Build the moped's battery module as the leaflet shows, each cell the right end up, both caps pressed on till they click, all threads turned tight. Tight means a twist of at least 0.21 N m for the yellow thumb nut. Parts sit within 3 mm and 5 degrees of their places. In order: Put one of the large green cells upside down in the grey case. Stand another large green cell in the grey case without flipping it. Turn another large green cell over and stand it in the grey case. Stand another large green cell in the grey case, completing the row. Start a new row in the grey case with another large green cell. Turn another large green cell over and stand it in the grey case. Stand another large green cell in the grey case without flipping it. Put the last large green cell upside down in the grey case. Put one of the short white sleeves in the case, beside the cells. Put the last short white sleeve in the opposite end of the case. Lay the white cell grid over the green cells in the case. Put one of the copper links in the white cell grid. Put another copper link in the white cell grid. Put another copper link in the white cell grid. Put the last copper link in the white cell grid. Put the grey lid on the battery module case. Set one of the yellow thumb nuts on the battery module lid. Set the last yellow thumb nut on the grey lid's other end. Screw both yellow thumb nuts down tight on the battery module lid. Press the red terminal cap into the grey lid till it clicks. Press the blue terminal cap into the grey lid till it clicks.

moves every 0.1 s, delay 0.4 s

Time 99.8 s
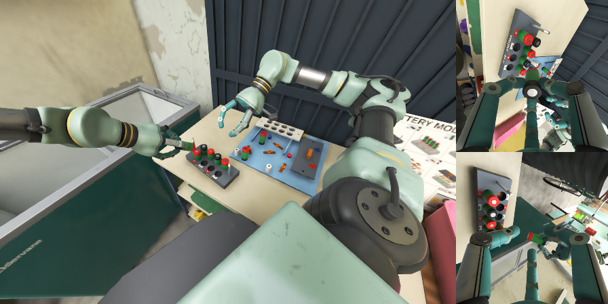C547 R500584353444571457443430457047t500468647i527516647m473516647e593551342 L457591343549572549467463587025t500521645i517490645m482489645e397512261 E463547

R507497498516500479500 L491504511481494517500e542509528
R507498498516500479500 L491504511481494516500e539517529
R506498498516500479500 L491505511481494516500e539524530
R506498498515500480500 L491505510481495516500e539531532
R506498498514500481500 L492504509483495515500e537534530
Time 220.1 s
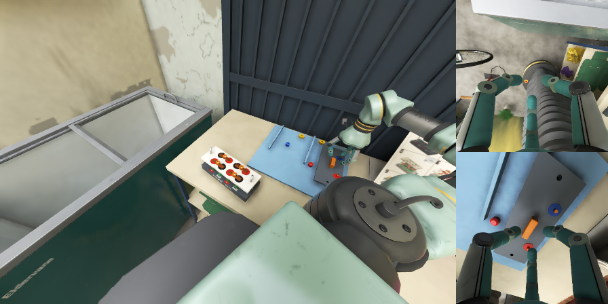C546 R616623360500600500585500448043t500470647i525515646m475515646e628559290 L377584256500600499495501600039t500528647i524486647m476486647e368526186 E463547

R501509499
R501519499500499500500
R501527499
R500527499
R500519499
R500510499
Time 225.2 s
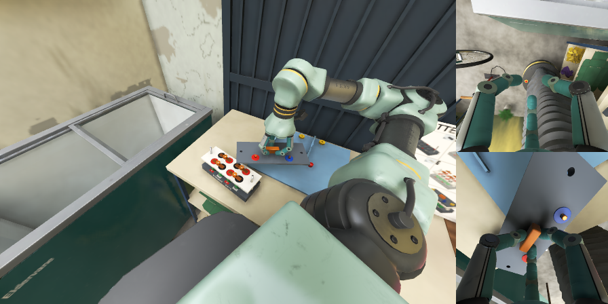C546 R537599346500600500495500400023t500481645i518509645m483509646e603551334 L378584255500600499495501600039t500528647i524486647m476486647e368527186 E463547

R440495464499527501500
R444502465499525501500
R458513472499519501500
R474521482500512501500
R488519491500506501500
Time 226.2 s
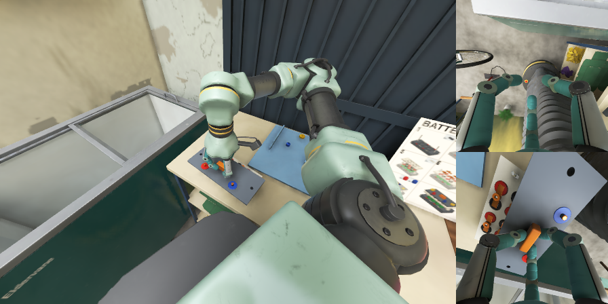C546 R494600325500600500436501423023t500481645i518509645m483509646e556545359 L378584255500600499495501600039t500528647i524486647m476486647e369526186 E463547

hold
hold
R502499500
hold
R502499500
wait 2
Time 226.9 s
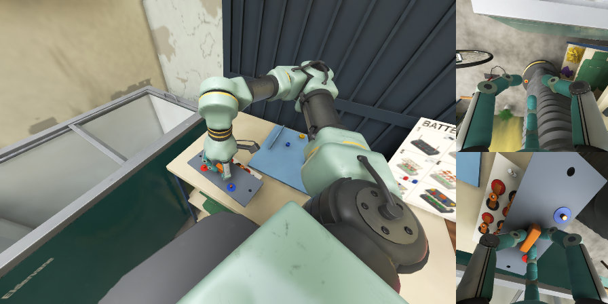C546 R494601325500600500435500424023t500481645i518509645m483509646e555546359 L378584255500600499495501600039t500528647i524486647m476486647e368526186 E463547

R503498507
R506499516500501500500
R511500532500501501500
R514501543500502502500
R516502550
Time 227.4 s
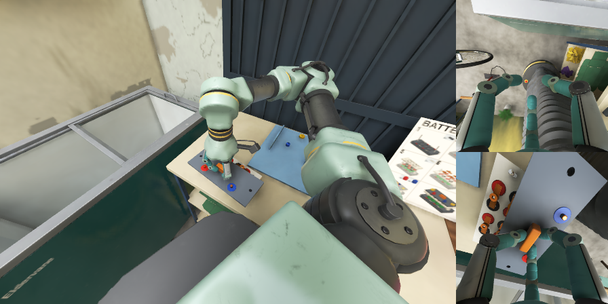C546 R494601325500600500435500424023t500481645i518509645m483509646e556547359 L378584255500600499495501600039t500528647i524486647m476486647e368526186 E463547

R516504549500501502500
R513508536
R508512521
R503513508
R501512502
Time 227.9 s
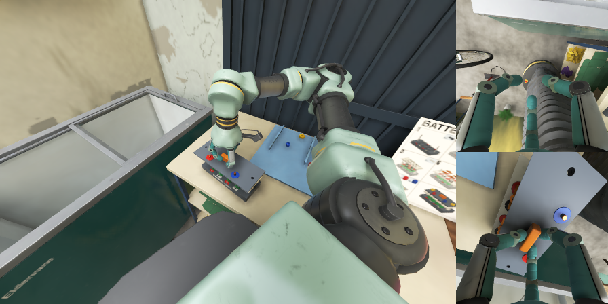C546 R498602339498600500434499425023t500481645i518509645m483509646e566547356 L378584255500600499495501600039t500528647i524486647m476486647e368526186 E463547

hold
hold
hold
hold
R501509499
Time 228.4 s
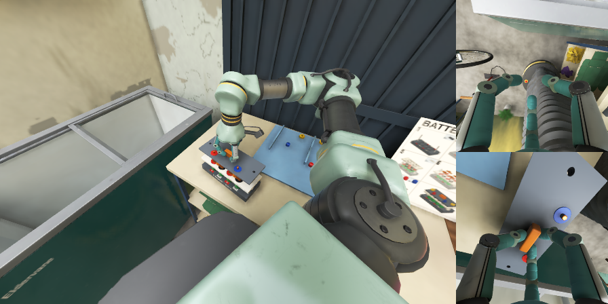C546 R500607347497600500434498425023t500481645i518509645m483509646e571550354 L378584255500600499495501600039t500528647i524486647m476486647e368526186 E463547

R501519499
R501525499e499511501
R500523499e498509501
R500514499
hold
hold
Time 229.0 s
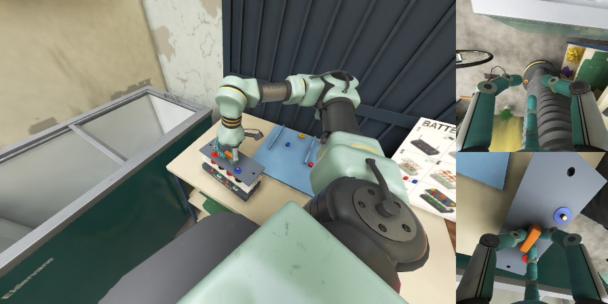C546 R500610347497600500434498425023t500481645i518509645m483509646e572552355 L378584255500600499495501600039t500528647i524486647m476486647e368526186 E463547

R501499499
hold
hold
hold
Rt500501501i500501501m499501500
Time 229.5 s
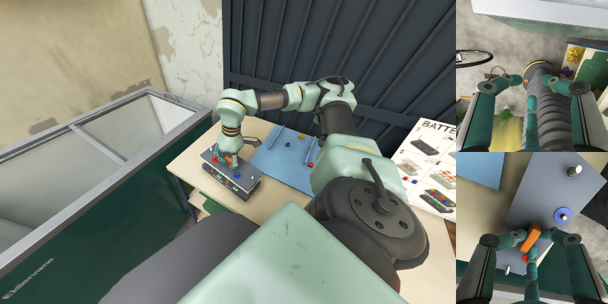C546 R500617347497600500434498425023t500481645i518509645m483509646e571554355 L378584255500600499495501600039t500528647i524486647m476486647e368527186 E463547

R501497499m500501500
R501488500499501500500t500499500i501500500
R505479502t500498499i502500499m498500500
R517472510500505500500t500497499i503501499m497501500
R533473519500508500500t500496500i504502500m496501500
R548485529500512500500t500493501i507503501m493503500
R558498534500514500500t500494501i505503501
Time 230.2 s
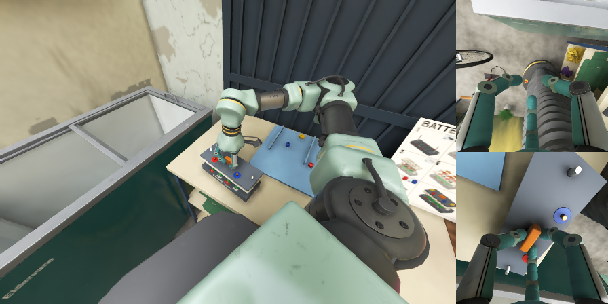C546 R500616347498600500434498425025t500480646i518511646m482511646e572554355 L378584255500600499495501600039t500528647i524486647m476486647e368527186 E463547

R562509538500515499500t500495501
R563513538500515499500
R562514538500515499500
R562514538500516499500t500499500
R562515538501516499500
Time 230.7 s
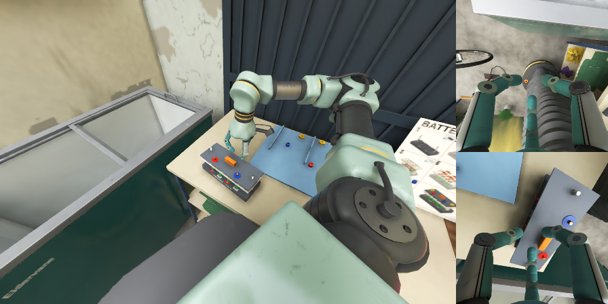C546 R512609355497600499426497433039t500473646i525514646m476514646e584552349 L378584255500600499495501600039t500528647i524486647m476486647e368527186 E463547

R563515538501516499500
R563514538501515499500
R563514538500515499500
R562514538500516499500
R562514538500516499500
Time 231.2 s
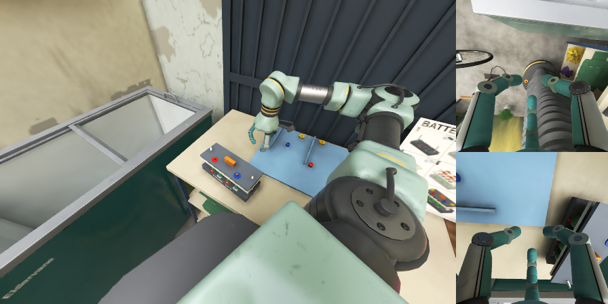C546 R536614370498600499414498450043t500470646i526515646m474515646e600554338 L378584255500600499495501600039t500528647i524486647m476486647e368527186 E463547

R562514537501516499500
R563514537501515499500
R563514537501515499500
R562514538501515499500
R561514538500516499500
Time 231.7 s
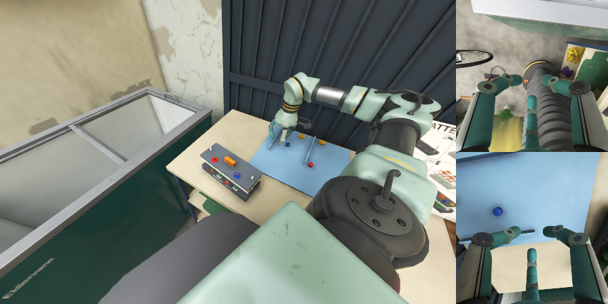C546 R560621386498600499405498469043t500470646i526515646m474515646e606555332 L378584255500600499495501600039t500528647i524486647m476486647e368527186 E463547

R559513537501515498500e475504524 Le500500503
R551511531501513498500
R540507524501510498500
R525502514501507499500
R513500506
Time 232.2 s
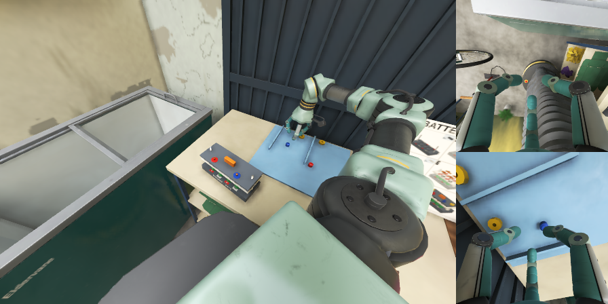C546 R584627401499600499401499489043t500470646i526515646m474515646e603557334 L378584255500600499495501600039t500528647i524486647m476486647e368527186 E463547

hold
hold
R500498499
hold
hold
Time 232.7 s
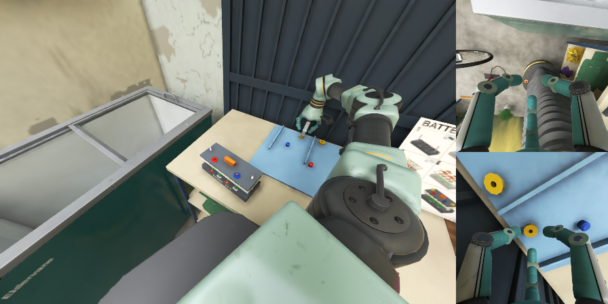C546 R599630410500600499400500503043t500470646i526515646m474515646e595558341 L378584255500600499495501600039t500528647i524486647m476486647e368527185 E463547

R499507499
R498515500
R498522500500499500500
R499523500
R500516499
R500508498
hold
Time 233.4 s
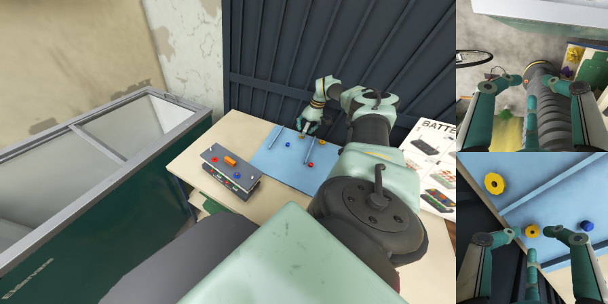C546 R599632411500600500400500503043t500470646i526515646m474515646e594559342 L378584255500600499495501600039t500528647i524486647m476486647e368527186 E463547

hold
hold
hold
hold
hold
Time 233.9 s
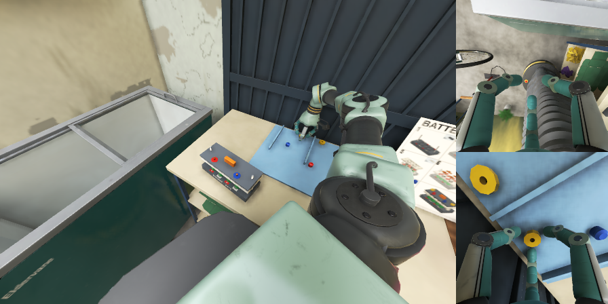C546 R599639411500600500400500502043t500470646i526515646m474515646e592562343 L378584255500600499495501600039t500528647i524486647m476486647e368527185 E463547

R498498498
hold
hold
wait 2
R500498498t500508500i493496500m507496500
Rt500503499i497498499m503498499
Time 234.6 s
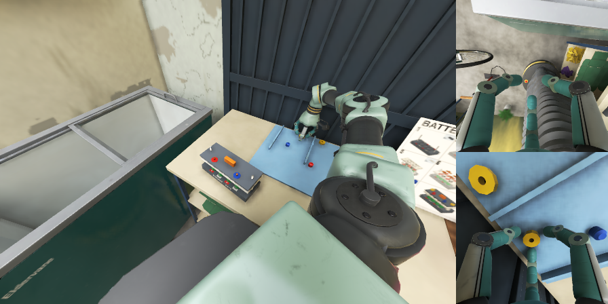C546 R599639411500600500400500502043t500470646i526515646m474515646e592562343 L378584255500600499495501600039t500528647i524486647m476486647e368527186 E463547

Rt500511496i486492494m514492494
Rt500504500i496498500m504498500
Rt500502502i499500502m501500502
Rt500503499i495497499m504498499
Rt500513493i482490489m517490490
Rt500519489i475485483m524486484
R498493498t500517491i478487485m521488487
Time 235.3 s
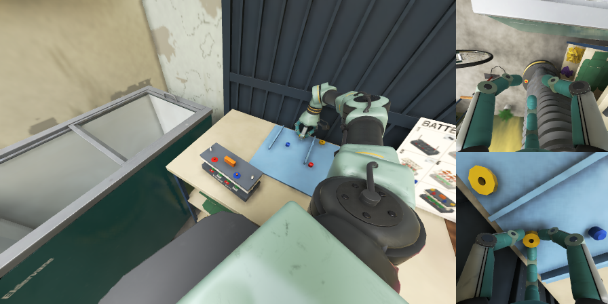C546 R599639411500600500400500502026t500478645i518510644m482510644e592562343 L378584255500600499495501600039t500528647i524486647m476486647e368527186 E463547

R496483497500499500500t500519490i477485484m523487485
R487473493500495500500i476485483m523487485
R472468488500488500500t500519489i476484483
R457470482500482500500
R446475478501477500500
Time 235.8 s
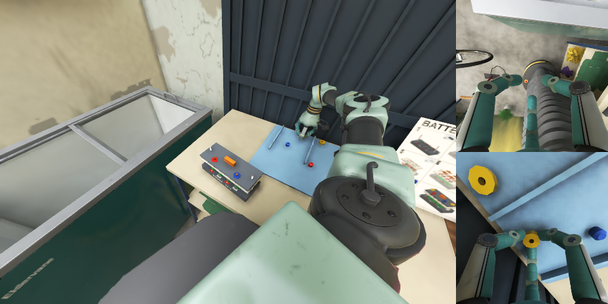C546 R599639411500600500400500502023t500480645i516510644m484509644e592561343 L378584255500600499495501600039t500528647i524486647m476486647e368527186 E463547

R441479476500475500500
R439482476500474500500
R439483476500475500500
R439484476500475500500
R439484475500474501500
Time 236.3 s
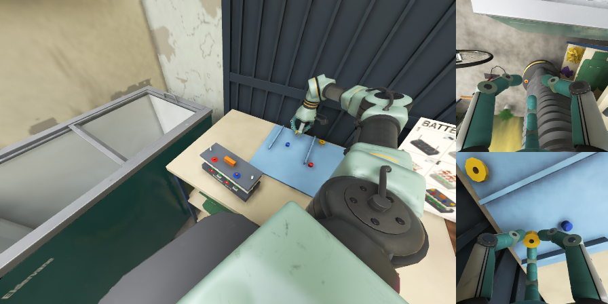C546 R588629407500600500401500486022t500480644i516510644m484509644e599557338 L378584255500600499495501600039t500528647i524486647m476486647e368527186 E463547

R439484475499474501500
R438484475499474501500t500519490i476483482m523488486
R438484476500474500500e481493516 Le500499502
R438484475500474500500
R439483475500474500500
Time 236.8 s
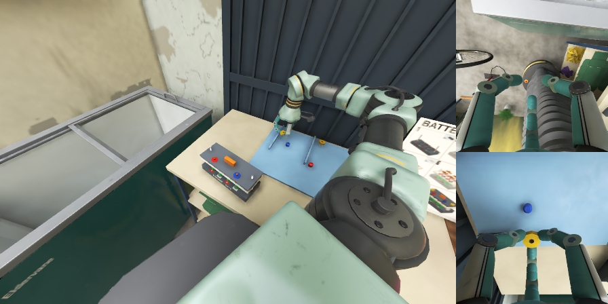C546 R564623398501600501411501454022t500480644i516510644m484509644e600556337 L378584255500600499495501600039t500528647i524486647m476486647e368526186 E463547

R440483475500475500500
R439484476500475500500
R439484476500474500500
R439484476499474501500
R439484476499474501500
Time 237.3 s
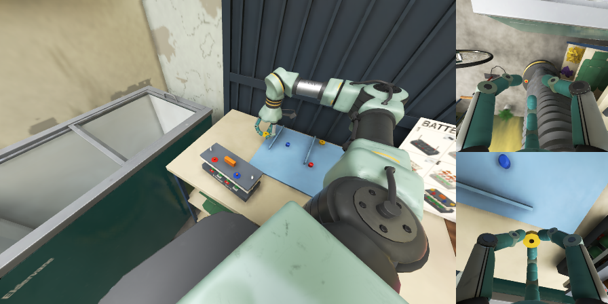C546 R540617388500600500433501426022t500480644i516510644m484510644e594553342 L378584255500600499495501600039t500528647i524486647m476486647e368526186 E463547

R439484475499474501500
R439484475500475500500i475483481m522488487e451488520
R439484475500474500500e449485518
R440484476500475500500
R440484476500475501500
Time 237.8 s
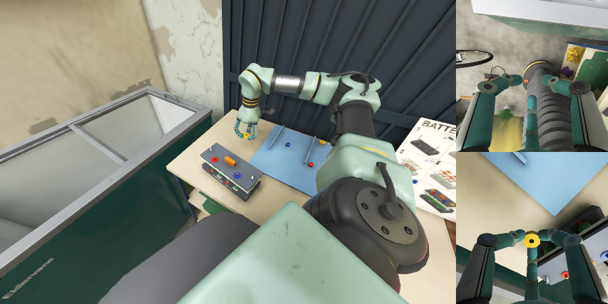C546 R516611379500600500463500407022t500480644i516510644m484510644e581551350 L378584255500600499495501600039t500528647i524486647m476486647e368526186 E463547

R446485478500477501500
R455487482500481501500
R469491487500486500500
R483495492
hold
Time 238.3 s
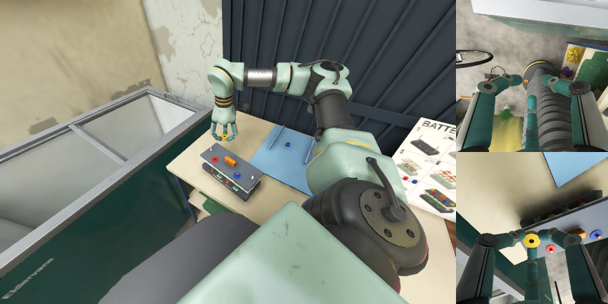C546 R493606370500600500496500400022t500480644i516510644m484510644e562545357 L378584255500600499495501600039t500528647i524486647m476486647e368526186 E463547

hold
hold
Ri475482481m521489488
hold
hold
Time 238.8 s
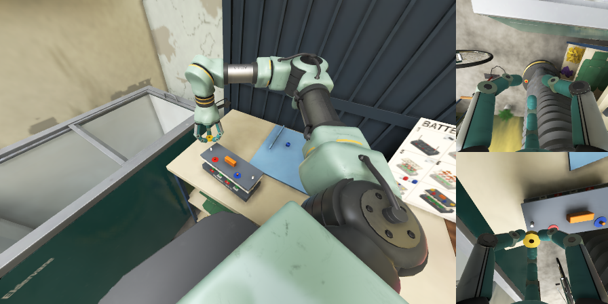C546 R480603365500600500515500401022t500480644i516510644m484510644e551543359 L378584255500600499495501600039t500528647i524486647m476486647e369526185 E463547

R502499500
hold
hold
R502499500
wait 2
R502509499i475482480
R502518499
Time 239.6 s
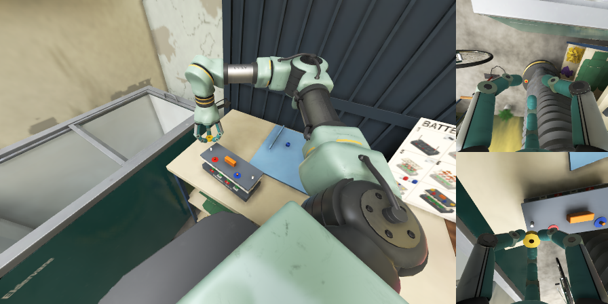C546 R480603365500600500515500401022t500480644i516509644m484510644e550543359 L378584255500600499495501600039t500528647i524486647m476486647e368526185 E463547

R502525499
R502525500
R502521500
R501516499
R501510499
hold
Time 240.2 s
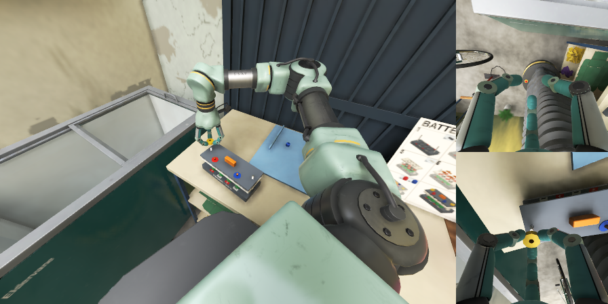C546 R480608365500600500515500401022t500480644i516509644m484510644e551545359 L378584255500600499495501600039t500528647i524486647m476486647e368526185 E463547

hold
hold
hold
R501502500
R501505500
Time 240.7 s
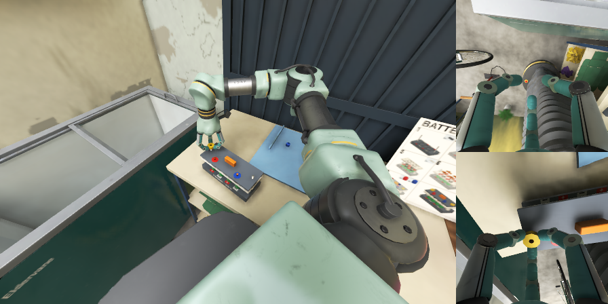C546 R481614365500600500515500401022t500480644i516509644m484510644e551549360 L378584255500600499495501600039t500528647i524486647m476486647e368526185 E463547

R501507500t500520489i475481479m520489489
R501508500500504500500
R500506500500522500500
R500503500500544500500
R501501500501562500500
R501501500500572500500
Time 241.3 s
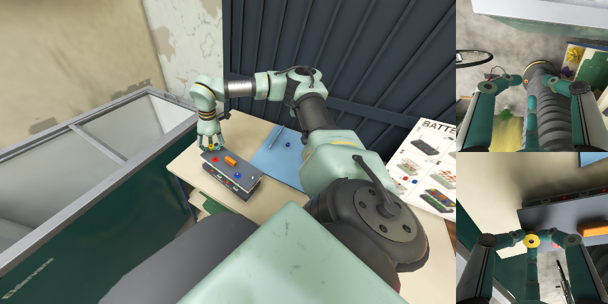C546 R481616366500600500515500401022t500480644i516509644m484510645e551550360 L378584255500600499495501600039t500528647i524486647m476486647e368526186 E463547

R501500500500575500500
R502500500500576500500
R502500500500576500500
R502500500500576500500
R502500500500576500500m519487489
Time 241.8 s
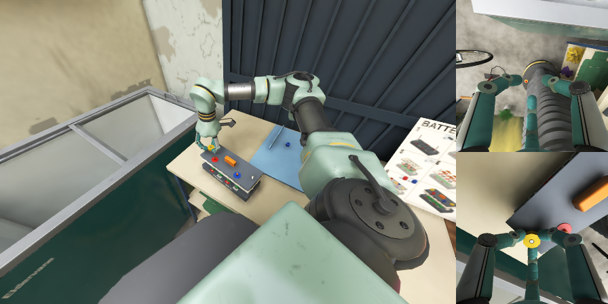C546 R480617366500600500453500412022t500480644i517509644m484510645e551554360 L378584255500600499495501600039t500528647i524486647m476486647e368526186 E463547

R502500500500572500500
R502500500500553500500
R502500499500531500500
hold
hold
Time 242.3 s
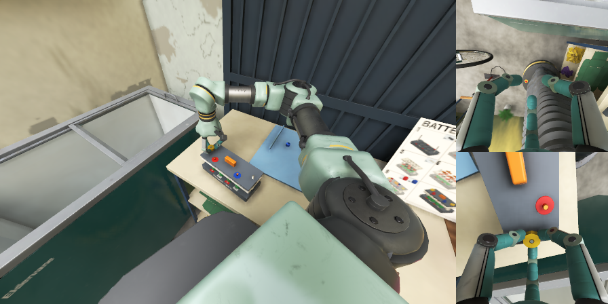C546 R480617366500600500400500493022t500480644i517509644m484510645e551559360 L378584255500600499495501600039t500528647i524486647m476486647e369526186 E463547

hold
hold
Rt500510495i485490491m510493495
Rt500499500i499500500m501500500
Rt500499500i501501500m499501500
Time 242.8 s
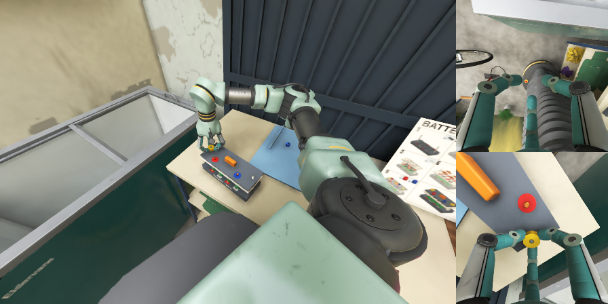C546 R480617366500600501404500530022t500480644i517509644m484510645e551562359 L378584255500600499495501600039t500528647i524486647m476486647e369526186 E463547

Rt500499500m499501500
R502495499
R503484500i500499500
R514475503
R532471507m500499500
R551479511500499500500m498500500
R565491513t500498501i502501501m496501501
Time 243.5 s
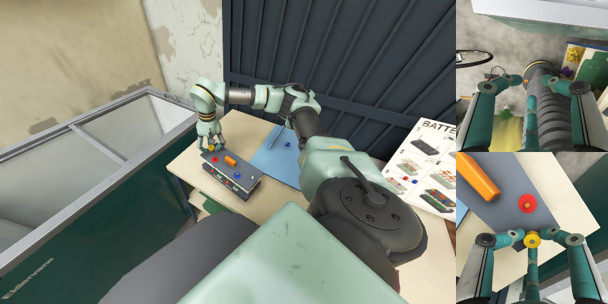C546 R481616366500600500404500530028t500478644i519511644m482512645e551562359 L378584255500600499495501600039t500528647i524486647m476486647e368526185 E463547

R571503515t500497502i503502502m495502501
R573509516500499500500t500496502i503503502
R574511516500499500500i502502501
R574511516500498500500
R574511516i501501500
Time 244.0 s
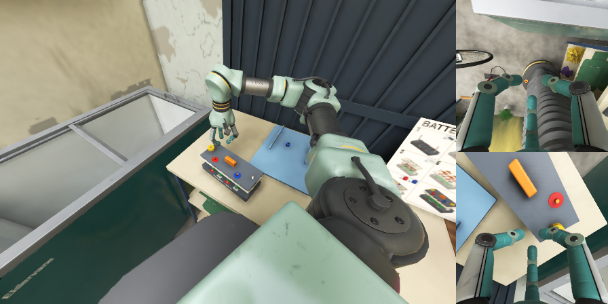C546 R496609369500600501404500529030t500477645i520511645m480512646e562557358 L378584255500600499495501600039t500528647i524486647m476486647e368526185 E463547

R574511516t500499500
R574512516500499499500
R574511516
R574511515500498499500
R573511516
